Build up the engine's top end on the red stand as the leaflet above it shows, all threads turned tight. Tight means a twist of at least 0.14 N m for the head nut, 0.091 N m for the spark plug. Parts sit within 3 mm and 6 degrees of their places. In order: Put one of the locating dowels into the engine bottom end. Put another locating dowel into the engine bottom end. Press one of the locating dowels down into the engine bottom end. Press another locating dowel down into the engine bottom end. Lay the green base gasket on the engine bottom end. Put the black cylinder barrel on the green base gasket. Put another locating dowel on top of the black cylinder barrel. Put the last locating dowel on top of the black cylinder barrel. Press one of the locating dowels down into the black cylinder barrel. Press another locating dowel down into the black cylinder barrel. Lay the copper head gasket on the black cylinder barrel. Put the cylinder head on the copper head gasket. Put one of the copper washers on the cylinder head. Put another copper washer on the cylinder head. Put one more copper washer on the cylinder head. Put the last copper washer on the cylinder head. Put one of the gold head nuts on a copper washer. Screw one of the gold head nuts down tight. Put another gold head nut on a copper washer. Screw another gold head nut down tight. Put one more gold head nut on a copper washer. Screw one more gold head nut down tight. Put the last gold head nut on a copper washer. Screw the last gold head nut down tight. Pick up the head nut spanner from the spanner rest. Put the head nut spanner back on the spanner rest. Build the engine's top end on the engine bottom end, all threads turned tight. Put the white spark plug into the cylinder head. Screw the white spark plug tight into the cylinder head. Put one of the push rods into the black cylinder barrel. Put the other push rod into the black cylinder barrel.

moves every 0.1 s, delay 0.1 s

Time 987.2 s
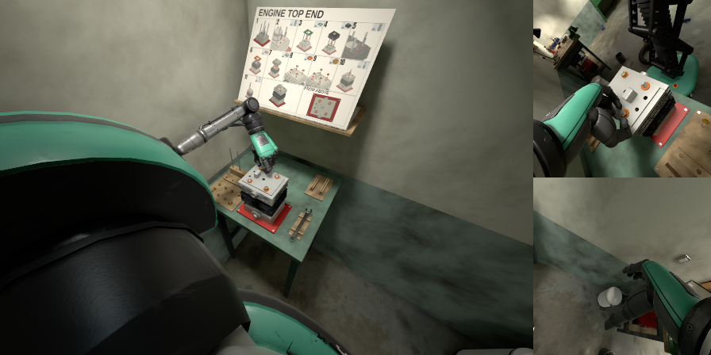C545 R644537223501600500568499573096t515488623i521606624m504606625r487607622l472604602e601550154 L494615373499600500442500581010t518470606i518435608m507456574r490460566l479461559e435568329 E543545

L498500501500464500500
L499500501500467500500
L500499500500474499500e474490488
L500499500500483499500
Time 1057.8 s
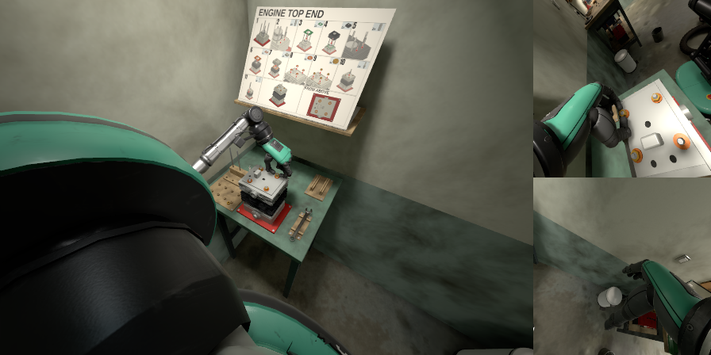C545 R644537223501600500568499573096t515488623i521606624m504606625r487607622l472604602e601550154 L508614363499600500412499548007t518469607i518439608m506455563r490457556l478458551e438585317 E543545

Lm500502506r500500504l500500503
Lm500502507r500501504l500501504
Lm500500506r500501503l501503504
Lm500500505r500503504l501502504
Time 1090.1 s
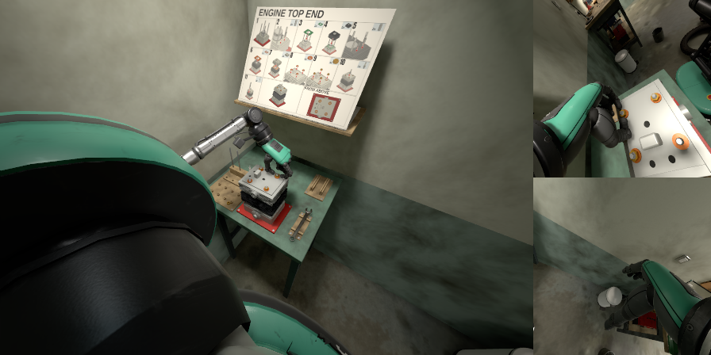C545 R644537223501600500568499573096t515488623i521606624m504606625r487607622l472604602e601550154 L508614363500600500412500548010t517471606i517435608m507456567r490460560l478460554e430577321 E543545

L500500500500484500500m500500505r500500502l500500502
L499500500500469500500m500501504r500500502e481506482
L498500500500455500500r500500502l501500502
L498500500500447500500r500500502e476509470
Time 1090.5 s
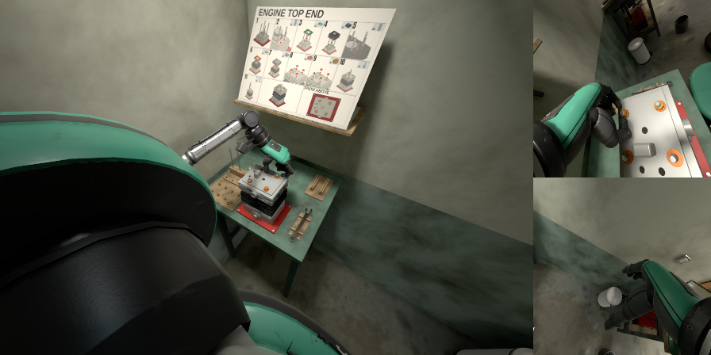C545 R644537223501600500568499573096t515488623i521606624m504606625r487607622l472604602e601550154 L508615363499600500402499519010t517471606i517435608m507457573r490460563l478460557e426578317 E543545

L498500499500444500500r500500502l500500502
L499499499500443500500e494517473
L499500499500443500500l500500501
L500500499501443500500
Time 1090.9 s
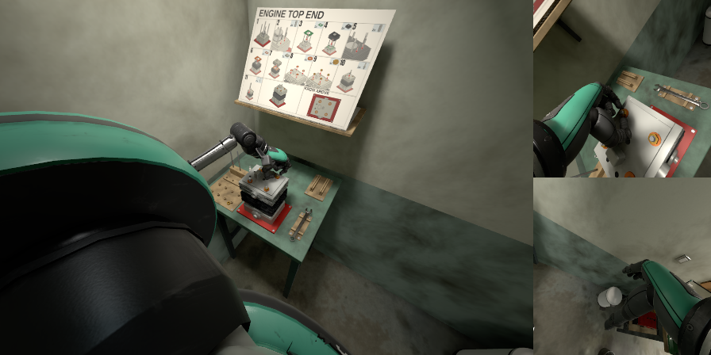C545 R644537223501600500568499573096t515488623i521606624m504606625r487607622l472604602e601550154 L507615363499600499417499444010t517471606i517435608m507457574r490460566l478460559e419583306 E543545

L500500499501443501500
L500499499500449501500l501501501
L500499499500459501500
L500499499500474501500t500495501i501505500
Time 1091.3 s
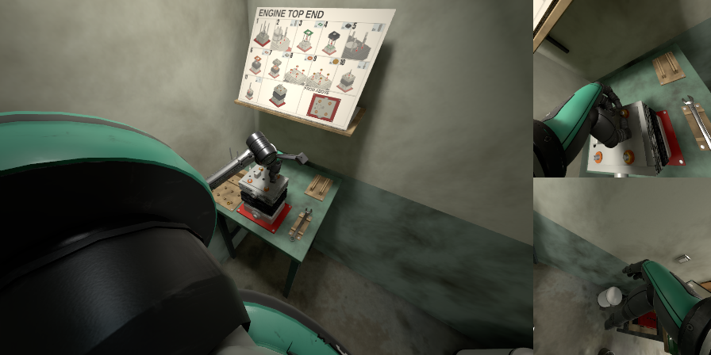C545 R644537223501600500568499573096t515488623i521606624m504606625r487607622l472604602e601550154 L506614363500600499478499403010t517471606i517435608m507457574r490460566l479461560e429593300 E543545

L501500499500488501500
Lt500496500i500506500
Li500506500
Lt500504500i500506500
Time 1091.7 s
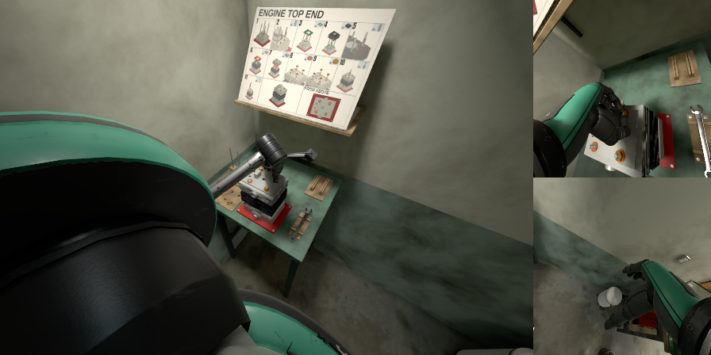C545 R644537223501600500568499573096t515488623i521606624m504606625r487607622l472604602e601550154 L507614363499600500494500400003t517467607i518440608m507457574r490460566l479461560e435596300 E543545

Lt500502499i500502498
Lt501498498i501503497m500500499r500500498l500499498
Lt501494497i501505496m500500497r500500497l500500497
Lr500500497l501500497
